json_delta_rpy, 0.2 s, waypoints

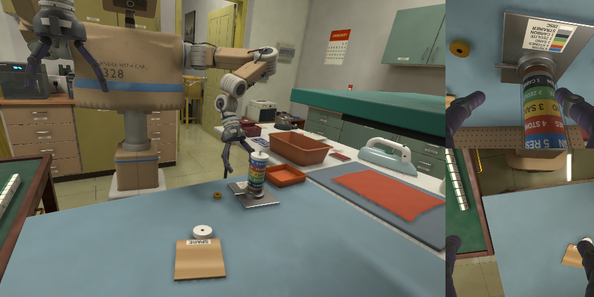R 436 -121 355, 0 0 -100, 0 100 0, 126, tips 0 -74 146, 0 74 147. L 419 354 101, 56 12 -82, -22 98 -1, 78, tips 0 48 146, 0 -47 147. Base. Camera 1049 40 425, -88 33 -35, 32 94 8

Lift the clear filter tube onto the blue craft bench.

{"right": {"position": {"x": 0.0, "y": -0.5, "z": -1.3}}, "left": {"position": {"x": 15.5, "y": 24.8, "z": 8.1}, "rotation": {"roll": 1.7, "pitch": -7.1, "yaw": -0.1}, "thumb": {"thumb_x": 0.0, "thumb_y": 0.3, "thumb_z": 0.4}, "index": {"index_x": 0.0, "index_y": -1.2, "index_z": 0.1}}, "base": {"forward": -0.1, "left": -0.1, "turn_left": 0.0}}
